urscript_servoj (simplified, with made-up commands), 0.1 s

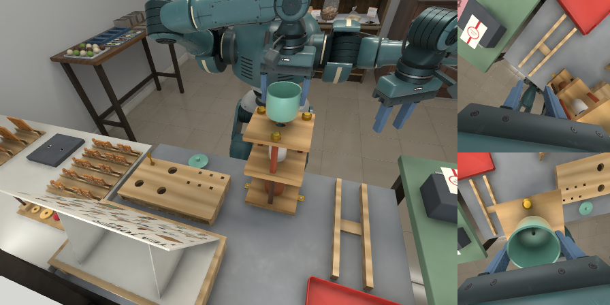R joints 119 0 -84 89 -60 97 92, 328 85 1103, 0 -1 -100, -1 -100 1, 84. L joints 123 79 -94 123 -69 110 77, 318 335 1056, 0 0 -100, 49 -87 0, 41. Torso joints 339. Base. Camera 851 144 1418, -66 -28 -69, -32 94 -7
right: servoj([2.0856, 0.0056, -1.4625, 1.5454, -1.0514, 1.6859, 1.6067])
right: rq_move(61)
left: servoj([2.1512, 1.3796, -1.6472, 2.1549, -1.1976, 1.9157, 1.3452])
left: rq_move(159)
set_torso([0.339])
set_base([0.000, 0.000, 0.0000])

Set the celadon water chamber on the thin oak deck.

right: servoj([2.0827, 0.0079, -1.4643, 1.5508, -1.0545, 1.6825, 1.6073])
right: rq_move(89)
set_base([0.000, 0.000, 0.0001])
